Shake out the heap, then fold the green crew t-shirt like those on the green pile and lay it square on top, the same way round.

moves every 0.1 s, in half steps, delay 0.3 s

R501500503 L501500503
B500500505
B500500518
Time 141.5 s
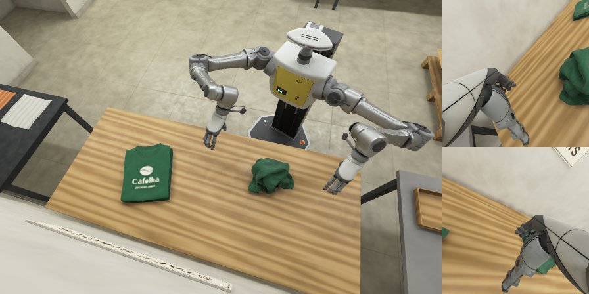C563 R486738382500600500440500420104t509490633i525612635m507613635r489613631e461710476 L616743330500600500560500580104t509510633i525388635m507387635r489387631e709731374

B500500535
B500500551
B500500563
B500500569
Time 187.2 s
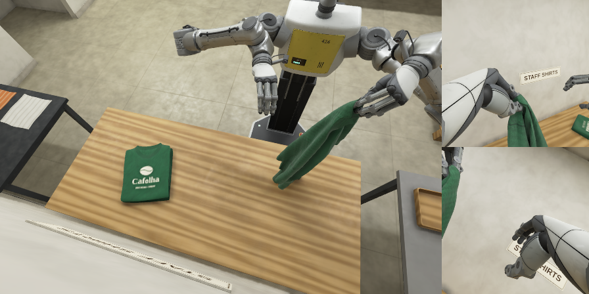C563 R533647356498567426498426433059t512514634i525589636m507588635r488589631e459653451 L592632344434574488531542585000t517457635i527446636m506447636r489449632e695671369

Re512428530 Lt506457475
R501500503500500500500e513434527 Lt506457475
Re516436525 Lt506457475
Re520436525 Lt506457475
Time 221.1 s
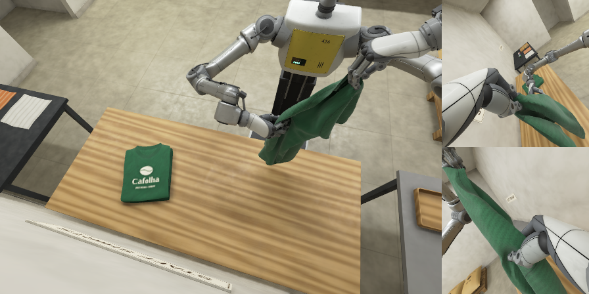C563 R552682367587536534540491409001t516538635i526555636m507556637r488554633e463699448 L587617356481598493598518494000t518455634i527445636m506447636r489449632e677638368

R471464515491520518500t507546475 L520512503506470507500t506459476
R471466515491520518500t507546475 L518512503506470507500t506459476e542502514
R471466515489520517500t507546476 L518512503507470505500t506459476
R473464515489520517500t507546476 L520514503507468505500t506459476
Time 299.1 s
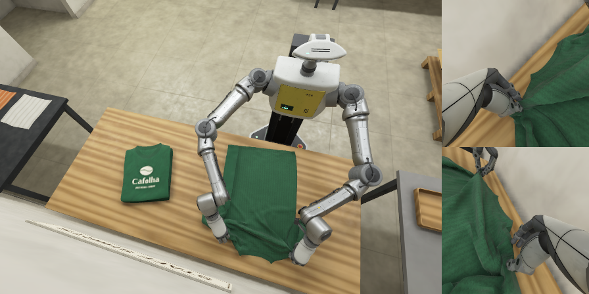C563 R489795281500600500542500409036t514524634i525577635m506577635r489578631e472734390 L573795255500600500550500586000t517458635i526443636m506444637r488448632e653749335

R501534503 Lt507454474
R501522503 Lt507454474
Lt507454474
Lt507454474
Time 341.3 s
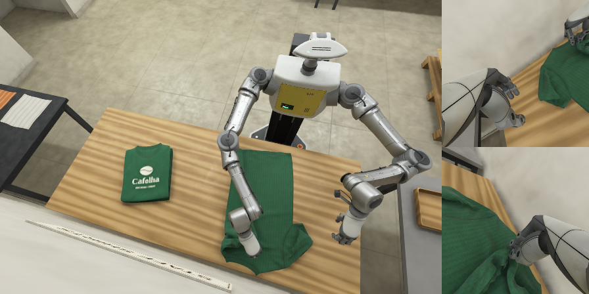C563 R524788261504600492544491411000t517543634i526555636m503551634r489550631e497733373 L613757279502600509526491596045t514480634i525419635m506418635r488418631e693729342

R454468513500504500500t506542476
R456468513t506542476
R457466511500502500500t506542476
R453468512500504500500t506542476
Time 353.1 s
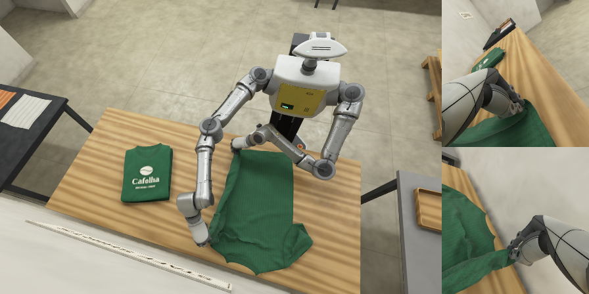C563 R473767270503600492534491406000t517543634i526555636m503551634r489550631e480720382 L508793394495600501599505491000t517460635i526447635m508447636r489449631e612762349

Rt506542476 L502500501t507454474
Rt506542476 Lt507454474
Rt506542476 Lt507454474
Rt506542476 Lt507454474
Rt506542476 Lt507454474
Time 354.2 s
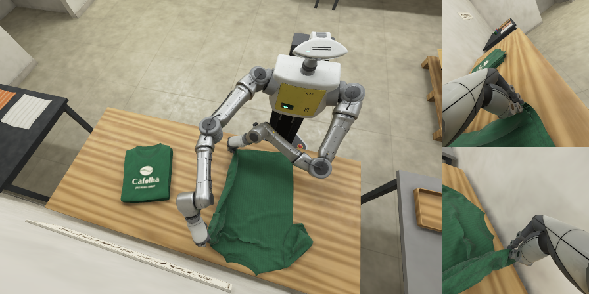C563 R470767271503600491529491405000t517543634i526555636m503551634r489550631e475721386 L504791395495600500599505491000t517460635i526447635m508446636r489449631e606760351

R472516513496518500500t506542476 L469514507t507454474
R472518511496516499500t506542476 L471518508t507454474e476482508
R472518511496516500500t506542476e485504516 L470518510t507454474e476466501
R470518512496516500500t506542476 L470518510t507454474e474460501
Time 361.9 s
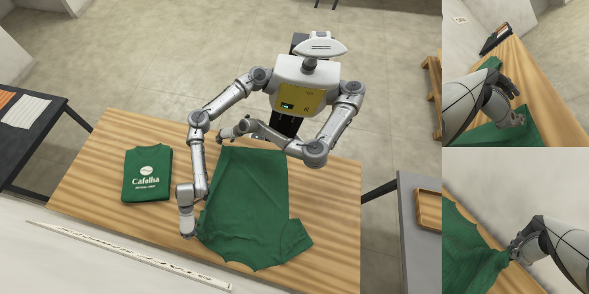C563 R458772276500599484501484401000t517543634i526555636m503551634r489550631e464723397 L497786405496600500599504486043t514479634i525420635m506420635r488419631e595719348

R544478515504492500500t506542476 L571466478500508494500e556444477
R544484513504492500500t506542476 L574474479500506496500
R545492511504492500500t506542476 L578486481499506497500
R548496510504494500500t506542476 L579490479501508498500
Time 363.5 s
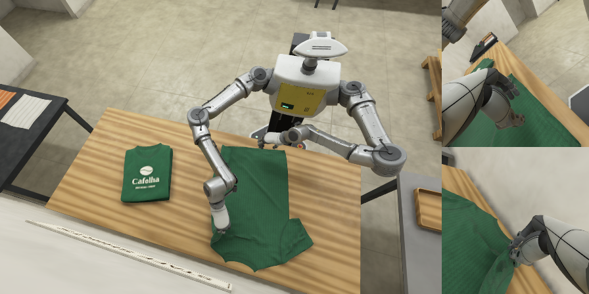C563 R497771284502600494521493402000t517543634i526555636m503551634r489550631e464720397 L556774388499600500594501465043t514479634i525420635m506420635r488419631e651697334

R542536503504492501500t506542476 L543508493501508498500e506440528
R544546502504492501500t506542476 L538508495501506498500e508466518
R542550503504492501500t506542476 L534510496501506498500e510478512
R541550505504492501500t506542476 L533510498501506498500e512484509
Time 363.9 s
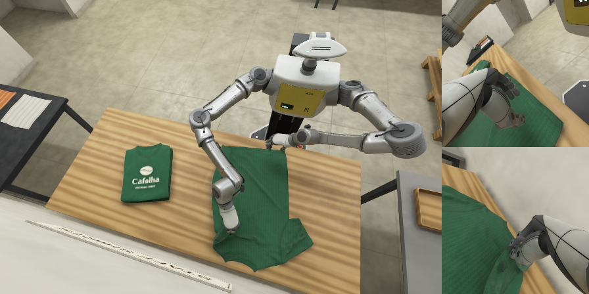C563 R506777285501600496526495404000t517543634i526555636m503551634r489550631e466722394 L566775386499600500591501459043t514479634i525420635m506420635r488419631e653675343

R539548504506492502500t506542476 L531510497501506498500e514488508
R533538502504494501500t506542476 L527508497500506500500e513492505
R518522503t506542476 Le505496504
R506506502t506541476
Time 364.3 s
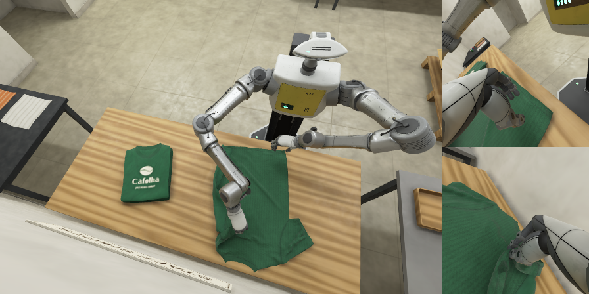C563 R514787286500600499532499405000t517543634i526555636m503551634r489550631e470727391 L573776385500600500590500456043t514479634i525420635m506420635r488419631e656672344

Rt506541476
Rt506542476
Rt506541476
Rt506541476
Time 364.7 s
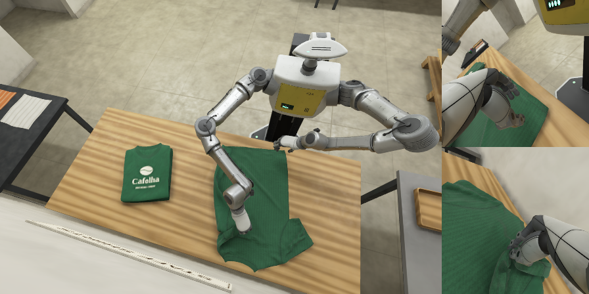C563 R516789286500600500533500406000t517543634i526555636m503551634r489550631e471728390 L574777385500600500589501454043t514479634i525420635m506420635r488419631e657671345

Rt506541476
Rt506541476
Rt506541476
R501502496500498500500t506541476
R501502485t506541476
R504504478t506541476
R504504478t506541476
R504506478t506541476
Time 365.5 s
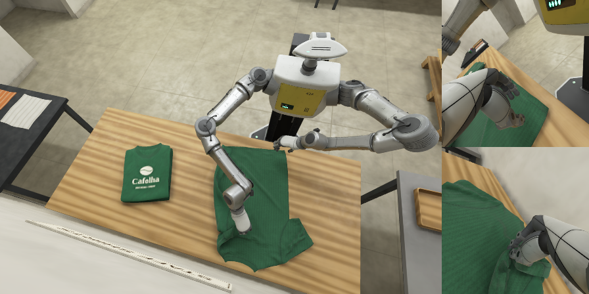C563 R516790285500600500534500406000t517543634i526555636m503551634r489550631e472729389 L574777385500600500589500454043t514479634i525420635m506420635r488419631e657671345

R502504477500500500500t506541476
R505504476t506541476
R503504475t506541476
R503504482t506541476
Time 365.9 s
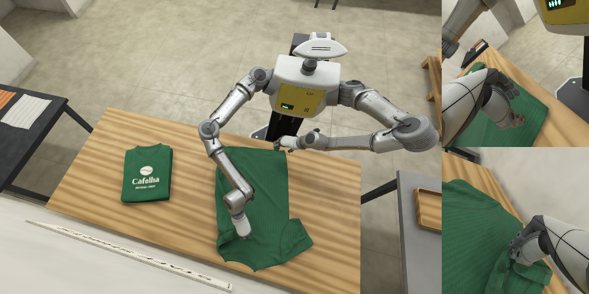C563 R517791280500600500534500406000t517543634i526555636m503551634r489550631e477730385 L574777385500600500589500454043t514479634i525420635m506420635r488419631e657671345

Rt506541476
Rt506541476
Rt506541476
Rt506541476
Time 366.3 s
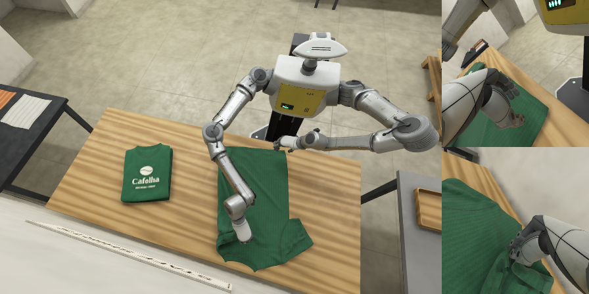C563 R517791276500600500534500406000t517543634i526555636m503551634r489550631e481730382 L575777385500600500589500454043t514479634i525420635m506420635r488419631e657671345

R501502503500498500500t506541476
Rt506541476
Rt506541476
Rt506541476
R504504501t506541476
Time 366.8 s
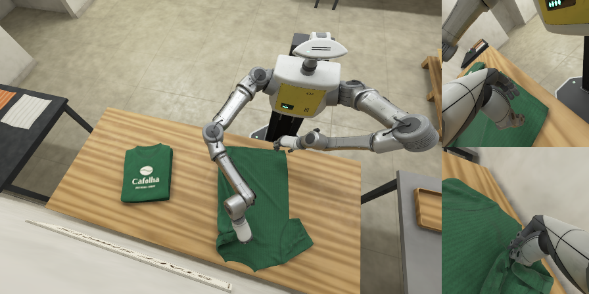C563 R517792276500600500534500406000t517543634i526555636m503551634r489550631e481730382 L575777385500600500589501454043t514479634i525420635m506420635r488419631e657671345

R506514500t506541476
R509524499t506541476
R509526499t506541476
R509526499t506541476
R511526500t506541476
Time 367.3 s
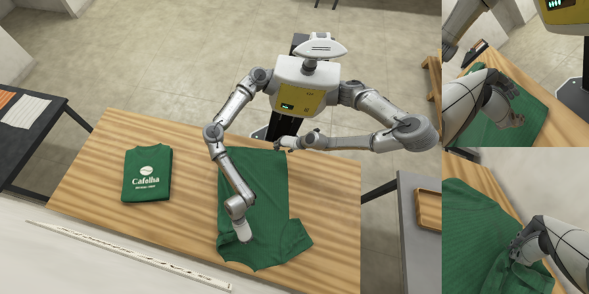C563 R518793276500600500535500406000t517543634i526555636m503551634r489550631e482732382 L575777385500600500589500454043t514479634i525420635m506420635r488419631e657671345

R508522501t506541476
Rt506541476
R501502503t506541476
Rt506541476
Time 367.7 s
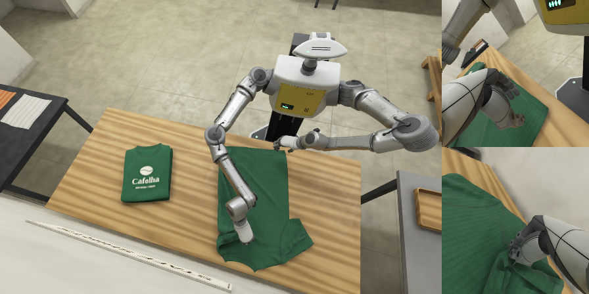C563 R520799275500600500535500406000t517543634i526555636m503551634r489550631e483735381 L574777385500600500589500454043t514479634i525420635m506420635r488419631e657671345

Rt506541476
Rt506541476
Rt506541476
R502500501t505536480i493477488m502492495r500504501
R503498499t501515492i497495497m503505500r500516503
R503498499t498489499i499515500m503521502r499524501
R503498499t496479500i499518499m503528503r500523501
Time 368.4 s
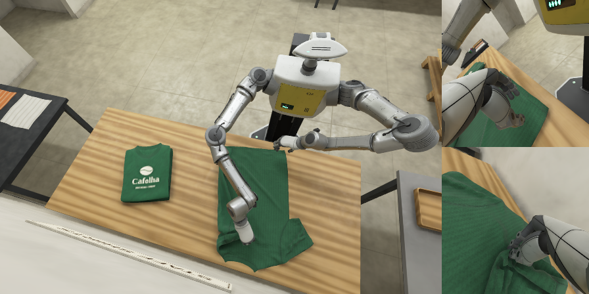C563 R520799275500600500535500406000t517543634i526555636m503551634r489550631e483735381 L574777385500600500589500454043t514479634i525420635m506420635r488419631e657671345

R503500499t496474502i499523499m502523501r500511499
R503498499t497485501i500514499m501511499r501508499
R503498499t499495500i500506500m500502499
R501498498t500501500i500499500
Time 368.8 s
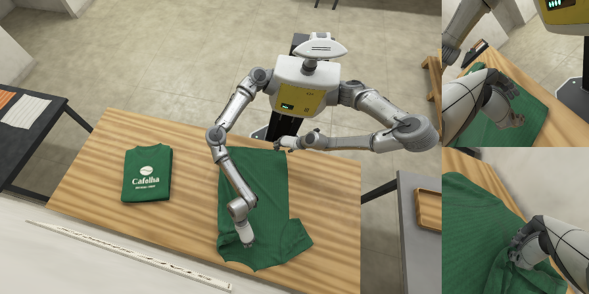C563 R520799274500600500535500406025t515531633i525570636m506574636r488574633e484735381 L574777385500600500589500454043t514479634i525420635m506420635r488419631e657671345

R501500498
R503498499i500499500
R503498499
R503498499
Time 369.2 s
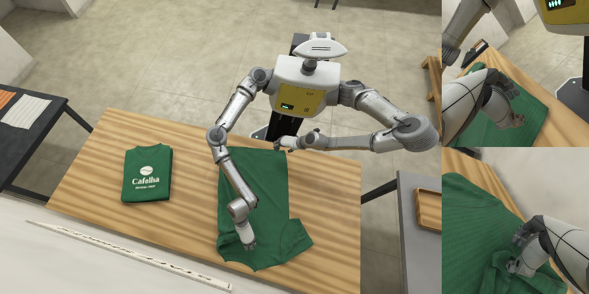C563 R521799274500600500534500406042t514522634i525580635m507580635r489580631e485735380 L575777385500600500589500454043t514479634i525420635m506420635r488419631e657671345

R503498499498502499500
R501498498
hold
R502500501
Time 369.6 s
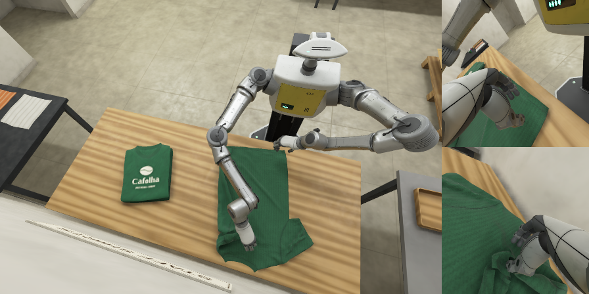C563 R521798273500600500535500406041t514522634i525579635m506580635r489580631e485735380 L575777385500600500589501454043t514479634i525420635m506420635r488419631e657671345

hold
hold
hold
hold
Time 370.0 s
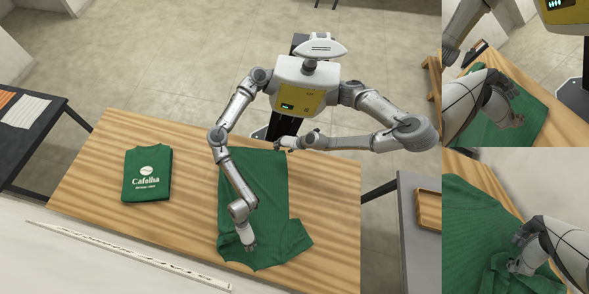C563 R521798273501600500534499406041t514522634i525579635m506580635r489580631e486735380 L574777385500600500589501454043t514479634i525420635m506420635r488419631e657671345

R504480500499500502500e504484495
R509462499e502472494
R511450498
R513452499502500501500
R525452497 L501500503
R542456497
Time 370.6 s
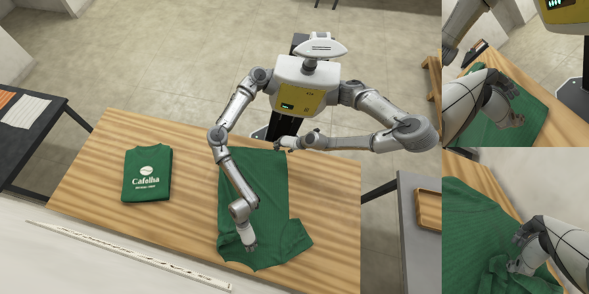C563 R522793272500600499534499406041t514522634i525579635m506580635r489580631e486731379 L574777385500600500589501454043t514479634i525420635m506420635r488419631e657671345

R550458498
R546458498
R528476500
hold
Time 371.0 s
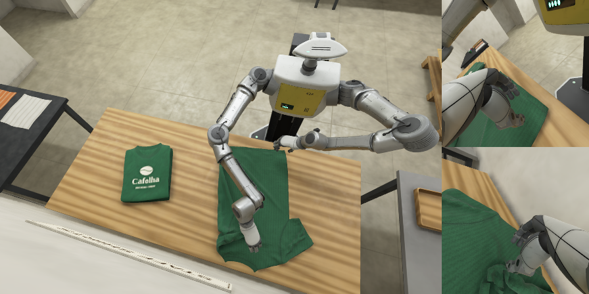C563 R528784271500600500534500406041t514522634i525579635m506580635r489580631e489726377 L575777385500600500589500454043t514479634i525420635m506420635r488419631e657671345

R501500503
hold
R499502504500498500500t500502500i500499500m500499500r500498500
R487510512500488500500t500501500i500499500m500501500r500497500
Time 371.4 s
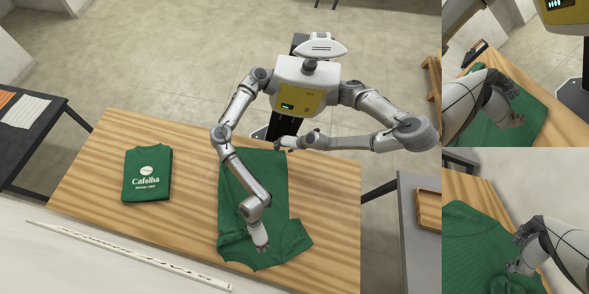C563 R533780271499600500534500406041t514522634i525579635m506580635r489580631e490724376 L575777385500600500589501454043t514479634i525420635m506420635r488419631e657671345

R475520520500476500500t501509499i500496500m500498500
R467526526500470500500t500501500i500499500m500499500
R467526526498470499500t500501500i500499500m500499500
R467526526501470498500t500509498i499494499m500497499
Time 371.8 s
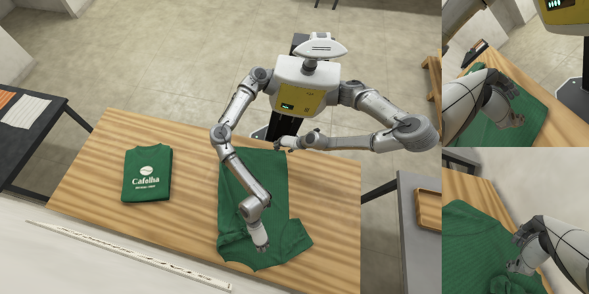C563 R532781272499600500539500408039t514524634i525578635m506580635r489578631e488726377 L575777385500600500589501454043t514479634i525420635m506420635r488419631e657671345

R469524525501468498500t500499500i500499500m500499500e488512510
R467526524501468498500t500501500i500499500
R469526525500470500500t499494501i501503501m500499501
R477536521500476500500
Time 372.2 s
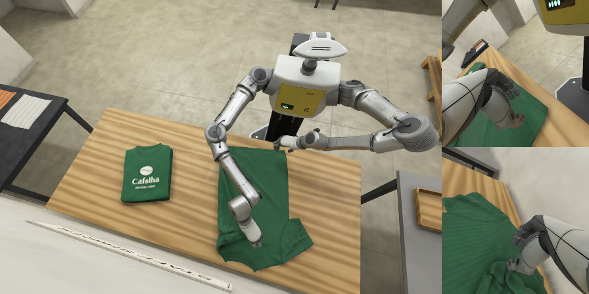C563 R525786277500600500558500418028t515531633i524574635m506577635r489577631e483729380 L575777385500600500589501454043t514479634i525420635m506420635r488419631e657671345

R485542516500482500500i500501500m500499500
R491548514502486501500
R491544512502486501500
R493528508
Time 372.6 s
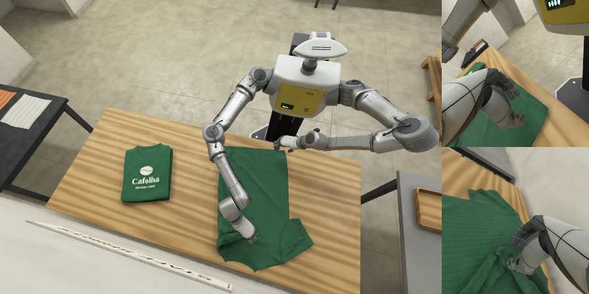C563 R519792281500600499573499431034t515526634i525576636m506576635r489577631e482734382 L575777385500600500589500454043t514479634i525420635m506420635r488419631e657671345

hold
hold
hold
hold
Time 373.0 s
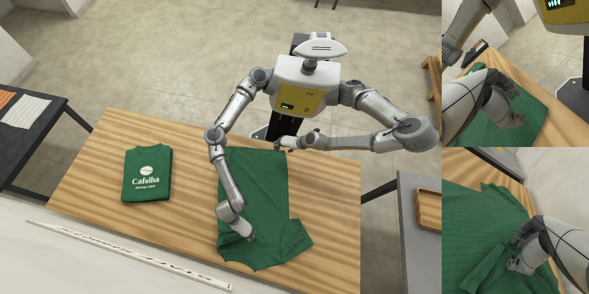C563 R517800283500600500578500437034t514525634i525576635m506576635r489577631e483737382 L575777385500600500589500454043t514479634i525420635m506420635r488419631e657671345

Rt500501500i500499500m500499500r500498500
R502500501t501504500i500495500m500495500r500495500
Rr500495500
R504500501t501504500i500495500m500495500r500495500
R504500501t501503500i500495500m500495500r500495500
Rt500503500i500495500m500495500r500495500
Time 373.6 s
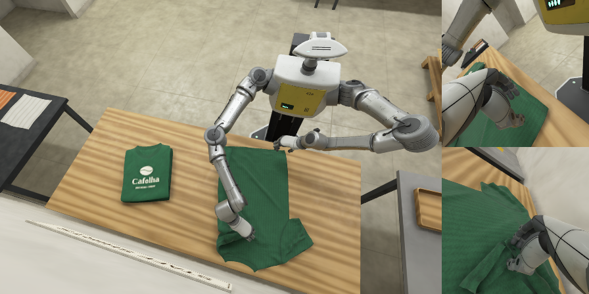C563 R517800283500600500578500437029t515528634i525573635m506573635r489574631e483737381 L575777385500600500589500454043t514479634i525420635m506420635r488419631e657671345

R502498501499500502500t500503500i500495500m500495500r500495500
R502498501t501503500i500495500m500495500r500495500
R502498501t501504500i500495500m500495500r500495500
R502500501i500495500m500495500r500495500
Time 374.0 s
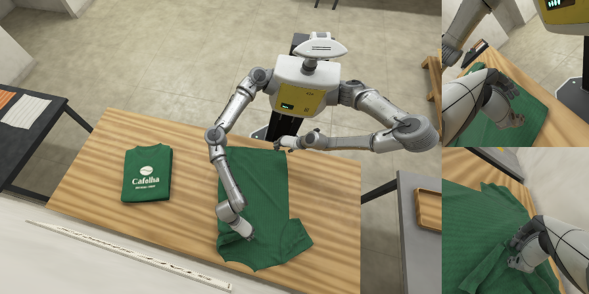C563 R518800282500600500578500437019t515531634i525567635m506567635r489568631e484737381 L575777385500600500589501454043t514479634i525420635m506420635r488419631e657671345

Rt501504500i500495500m500495500r500495500
Rt501504500i500494500m500495500r500495500
Ri500494500m500495500r500494500
Rt501504500i500494499m500495500r500494500
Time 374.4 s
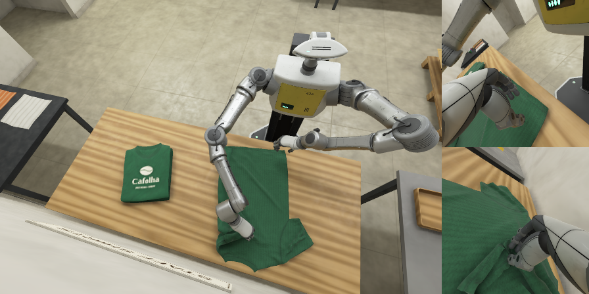C563 R518799282499600500578500437009t516536634i525561636m506561635r489561632e484737381 L575777385500600500589500454043t514479634i525420635m506420635r488419631e657671345

Ri500494499m500495500r500494500
Rt501504501m500495500
Rt501504501
R504494500t501505500
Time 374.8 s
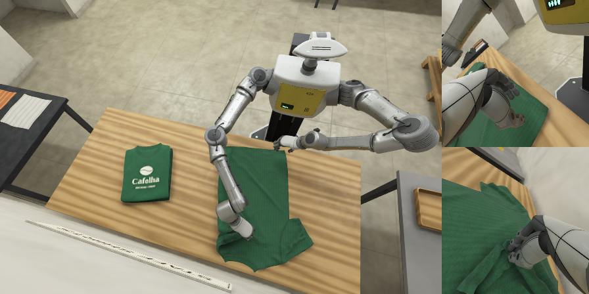C563 R518799282499600500578500437000t517540634i525554635m506555636r489554632e484737381 L575777385500600500589500454043t514479634i525420635m506420635r488419631e657671345

R511482498t501508499
R519472496498500499500t501507499i499500500
R519470496t502521492i497490496m499494496
R520478497501502498500t505536482i494481491m499489493
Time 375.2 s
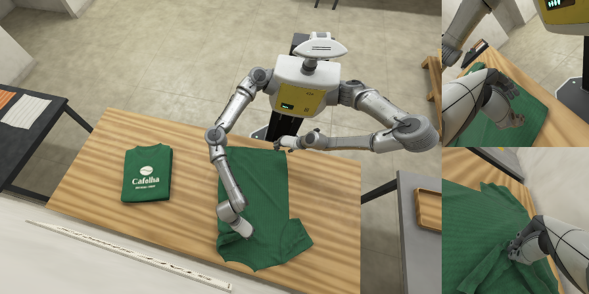C563 R519799282500600500578500437000t517542635i526553635m507552636r489551632e484736381 L575777385500600500589500454043t514479634i525420635m506420635r488419631e657671345

R527488496501504498500t506543474i492475487m499486491e512490492
R532496495500506500500t506540476i492475487e512494490
R532500495500506500500t499496501i498499499m501508502r499504500e511492494
R532502495500506500500i498500499m501512505e514500492
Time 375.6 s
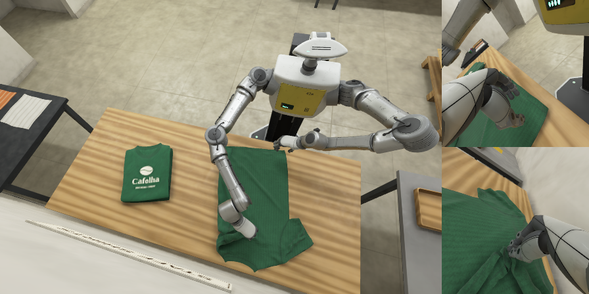C563 R523793281500600500577500436000t518549634i527554636m506549634r489551632e485734380 L575777385500600500589500454043t514479634i525420635m506420635r488419631e657671345

R532500495500506500500t499494501i499499499r500503500e514496492
R525498497498506499500t501507496i498492497m500504502e509502493
R513500499t502508496e506504496
Rt500501499i499495499m500506503e503504497
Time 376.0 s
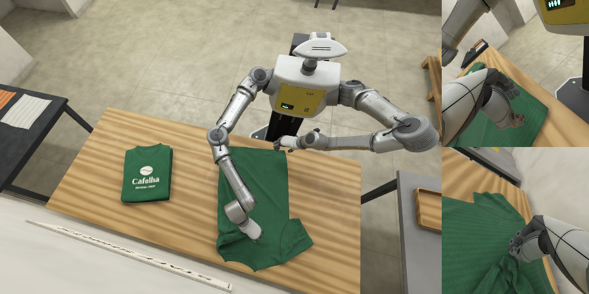C563 R529793279500600500574500433000t518549633i526558636m506548632r488555632e488733378 L575777385500600500589500454043t514479634i525420635m506420635r488419631e657671345

Rt500499500i499496499
Rt500498500i499496499
R492496505t499496500i499499499m500508503r500503500
R479494511496498499500t498487501i501509501m500512503r500509500
